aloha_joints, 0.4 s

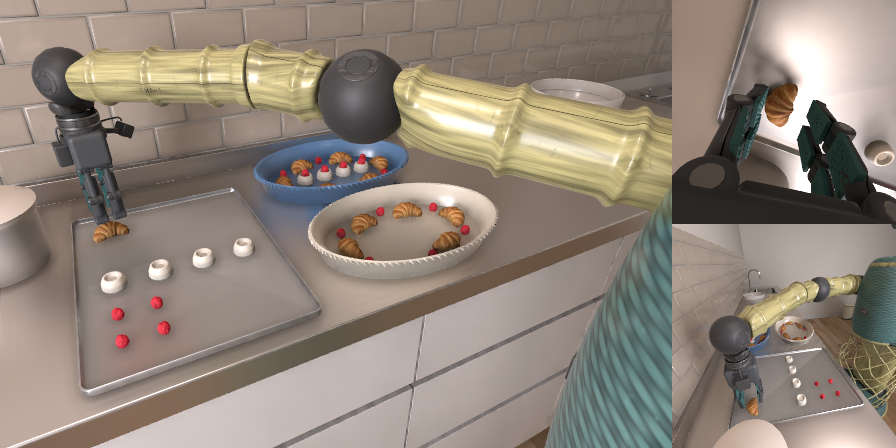R joints 97 -21 62 21 121 87 130, 933 271 67, -1 -1 -100, -100 2 1, 44. Torso joints 609. Base. Camera 107 366 475, 68 -51 -53, -60 -80 1
[1.701, -0.367, 1.083, 0.364, 2.110, 1.517, 2.270, 0.39, 0.609, 0.000, 0.000, 0.000]

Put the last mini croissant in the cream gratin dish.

[1.652, -0.386, 1.073, 0.310, 2.094, 1.502, 2.234, 0.39, 0.609, 0.000, 0.000, 0.000]
